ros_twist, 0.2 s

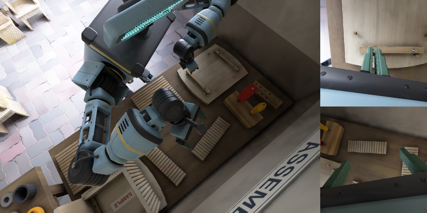R 503 -265 295, 53 3 -85, 2 -100 -3, 110. L 360 102 92, 21 25 -94, 79 -61 1, 7. Base. Camera 465 -405 880, -20 27 -94, 89 44 -6

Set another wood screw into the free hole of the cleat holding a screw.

right_twist: {linear: {x: 0.000, y: 0.000, z: 0.000}, angular: {x: 0.00, y: 0.00, z: 0.00}}
right_gripper: {position: 0.110}
left_twist: {linear: {x: 0.009, y: 0.004, z: -0.061}, angular: {x: 0.00, y: 0.00, z: 0.00}}
left_gripper: {position: 0.000}
cmd_vel: {linear: {x: 0.000, y: 0.000}, angular: {z: 0.00}}
